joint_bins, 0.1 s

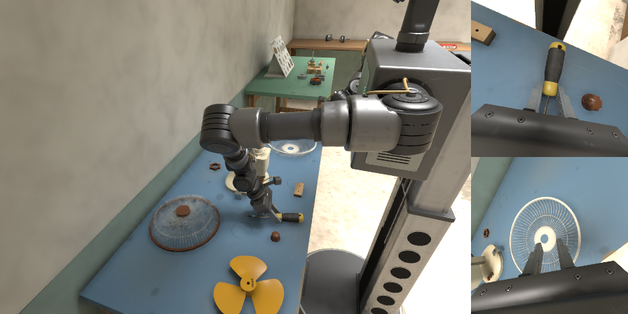R joints 58 95 -129 138 25 -39 -74, 302 -449 117, 63 2 -78, -45 -81 -38, 28. L joints 86 9 -141 97 -34 25 -171, 326 119 16, -56 -12 -82, -21 98 0, 26. Torso joints 754. Base. Camera 206 800 728, 32 -78 -55, -93 -36 -3

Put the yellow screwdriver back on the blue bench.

126 128 124 126 134 124 137 64 128 128 128 128 128 128 128 35 128 128 128 128
